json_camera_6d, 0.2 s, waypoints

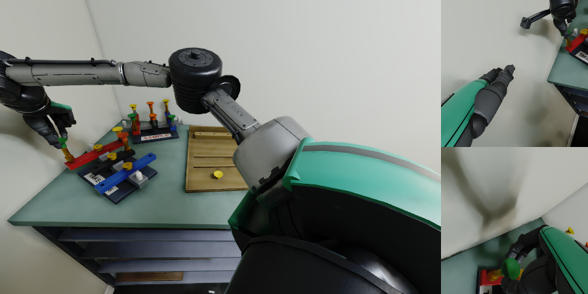R -465 -21 422, -12 79 60, -54 -56 63, 26, tips 16 25 125, 24 66 126, 6 68 126, -10 43 56, -22 42 51. L -355 61 43, -12 81 58, 81 41 -41, 29, tips 55 -104 74, 27 -143 97, 4 -154 102, -18 -145 97, -39 -121 88. Base. Head -55 31. Camera 1303, 11 -80 -58
{"right": {"position": [-0.465, -0.021, 0.422], "rotation": [-0.832, 0.253, -0.494, -0.543, -0.558, 0.628], "gripper": 0.026, "thumb": [0.016, 0.025, 0.125], "index": [0.024, 0.066, 0.126], "middle": [0.006, 0.068, 0.126], "ring": [-0.010, 0.043, 0.056], "little": [-0.022, 0.042, 0.051]}, "left": {"position": [-0.355, 0.061, 0.043], "rotation": [0.569, -0.422, 0.706, 0.814, 0.411, -0.410], "gripper": 0.029, "thumb": [0.055, -0.104, 0.074], "index": [0.027, -0.143, 0.097], "middle": [0.004, -0.154, 0.102], "ring": [-0.018, -0.145, 0.097], "little": [-0.039, -0.121, 0.088]}, "base": [0.000, 0.000, 0.000], "head": [-0.961, 0.550]}

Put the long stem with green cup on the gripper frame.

{"right": {"position": [-0.465, -0.016, 0.426], "rotation": [-0.832, 0.253, -0.494, -0.542, -0.558, 0.628], "gripper": 0.012, "thumb": [0.017, 0.036, 0.122], "index": [0.023, 0.061, 0.125], "middle": [0.006, 0.063, 0.124], "ring": [-0.011, 0.043, 0.056], "little": [-0.021, 0.041, 0.052]}, "left": {"position": [-0.354, 0.061, 0.043], "rotation": [0.569, -0.422, 0.706, 0.814, 0.412, -0.410], "gripper": 0.029, "thumb": [0.055, -0.104, 0.074], "index": [0.027, -0.143, 0.098], "middle": [0.004, -0.153, 0.103], "ring": [-0.018, -0.145, 0.097], "little": [-0.040, -0.123, 0.085]}, "base": [0.000, 0.000, 0.000], "head": [-0.961, 0.550]}
